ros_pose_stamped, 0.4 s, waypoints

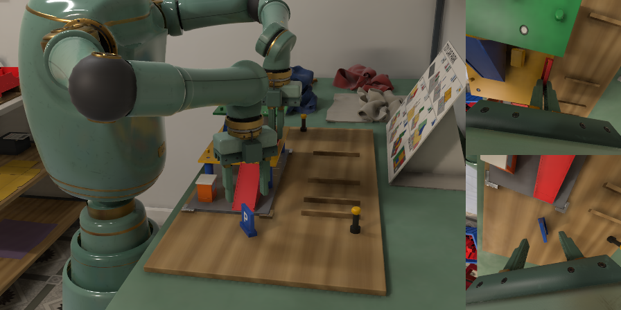R 404 -273 900, 0 0 -100, 88 47 0, 60. L 444 -21 927, 0 0 -100, 100 -8 0, 5. Base. Camera 523 -1142 1338, -15 91 -38, 99 15 -4
right_pose: {position: {x: 0.4040, y: -0.2731, z: 0.8998}, orientation: {x: 0.514, y: 0.858, z: -0.002, w: 0.002}}
right_gripper: {position: 0.0601}
left_pose: {position: {x: 0.4442, y: -0.0208, z: 0.9273}, orientation: {x: -0.734, y: -0.679, z: 0.001, w: 0.001}}
left_gripper: {position: 0.0049}
base: {forward: 0.0000, left: 0.0000, turn_left: 0.000}

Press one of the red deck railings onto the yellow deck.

right_pose: {position: {x: 0.4036, y: -0.2733, z: 0.8998}, orientation: {x: 0.517, y: 0.856, z: -0.002, w: 0.002}}
left_pose: {position: {x: 0.4442, y: -0.0208, z: 0.9153}, orientation: {x: -0.734, y: -0.679, z: 0.001, w: 0.001}}
left_gripper: {position: 0.0000}
base: {forward: 0.0003, left: 0.0001, turn_left: 0.000}
